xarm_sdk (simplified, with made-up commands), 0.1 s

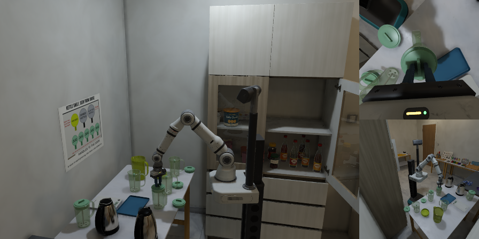R 555 -41 189, 0 0 -100, 77 64 0, 24. Base. Camera 434 1971 1255, -2 -96 -27, -100 2 -1
arm.set_servo_cartesian([554.5, -40.9, 189.4, 180.0, 0.0, 129.9])
arm.set_gripper_position(182)
base.move(0.0, 0.0, 0.0)

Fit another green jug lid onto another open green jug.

arm.set_gripper_position(262)
base.move(-0.1, 0.0, 0.0)
